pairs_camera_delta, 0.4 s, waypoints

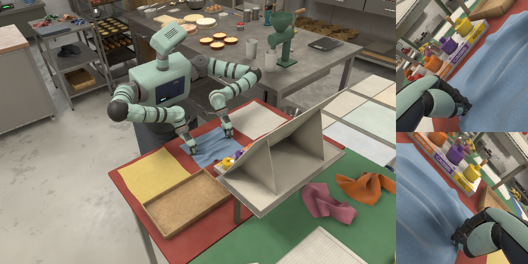R -28 102 1440, 7 77 63, 53 51 -68, 0, tips 14 40 102, 20 44 105, 6 44 105. L 150 24 1520, 7 78 62, -53 -50 68, 0, tips 11 -44 103, 19 -41 105, 3 -46 106. Base. Camera 1828, -7 -78 -62

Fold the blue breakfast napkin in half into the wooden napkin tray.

R: position x=+0 y=+1 z=+0 thumb thumb_x=+3 thumb_y=+24 thumb_z=-14 index index_x=-4 index_y=-20 index_z=-11 middle middle_x=-2 middle_y=-10 middle_z=-5 | L: position x=-3 y=-13 z=-6 rotation rx=+0.2 ry=-0.2 rz=+0.2 grip=+1 thumb thumb_x=+3 thumb_y=-10 thumb_z=-6 index index_x=-2 index_y=+8 index_z=-5 middle middle_x=+1 middle_y=+1 middle_z=-3
